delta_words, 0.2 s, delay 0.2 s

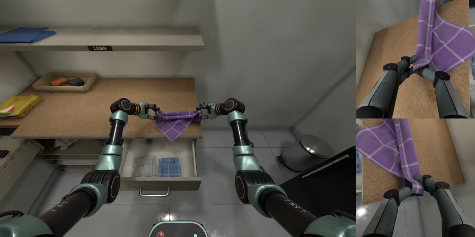R 117 566 555, -56 65 51, 12 -54 83, 0, tips 0 4 142, 12 4 147, -12 20 146. L -121 568 555, 57 65 50, 12 54 -84, 0, tips 0 3 145, 12 -3 148, -12 -1 146. Base. Head 0 48. Camera 1465, 0 74 67, 100 0 0

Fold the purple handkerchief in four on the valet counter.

R down 14 near 19 tipaway 6 ccw 6 tipright 3t500518487i500479489m500500500 L down 14 near 20 tipaway 7 cw 6 tipleft 3t500475484i500523486m500517491
